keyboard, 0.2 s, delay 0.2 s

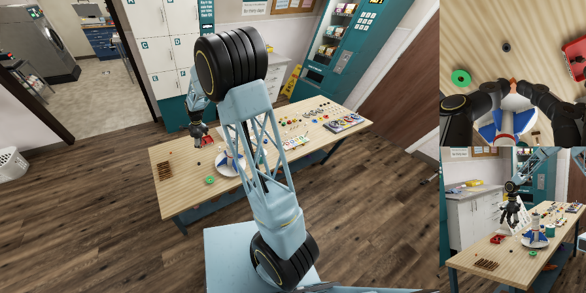R -130 679 647, -1 100 2, 6 -2 100, 5, tips 0 -15 175, 30 101 174, 0 14 177, -30 104 172. Base. Camera 877, 0 73 68, 100 0 0

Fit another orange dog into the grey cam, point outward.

> d42 r30 s8 q7 x5
